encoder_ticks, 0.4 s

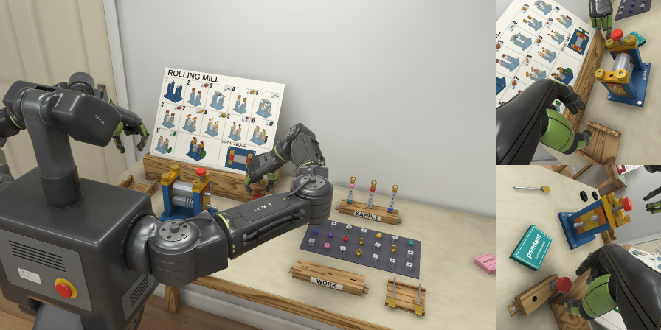R joints 91 41 -91 63 130 -80 -106, 563 -203 88, 27 15 -95, -50 87 -1, 25, tips 15 19 124, 15 74 125, 6 44 74, -10 40 66, -21 39 60. L joints 92 55 -66 112 92 -77 14, 455 160 211, 0 -1 -100, -71 70 0, 35, tips 15 -22 124, 24 -71 125, 6 -72 125, -10 -40 66, -21 -39 59. Torso joints 367. Base. Camera -484 -546 821, 81 29 -51, 35 -94 2
3083,2509,1017,2769,3522,1135,837,25,15,19,124,15,74,125,6,44,74,-10,40,66,-21,39,60,3092,2672,1298,3326,3094,1174,2212,35,15,-22,124,24,-71,125,6,-72,125,-10,-40,66,-21,-39,59,367,0,0,2048

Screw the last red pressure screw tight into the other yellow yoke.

3075,2510,1005,2772,3526,1149,827,25,15,19,125,15,75,125,6,44,74,-10,41,66,-21,38,59,3090,2673,1298,3327,3093,1175,2212,35,15,-22,124,24,-72,125,6,-72,125,-10,-40,66,-21,-39,59,368,0,0,2048
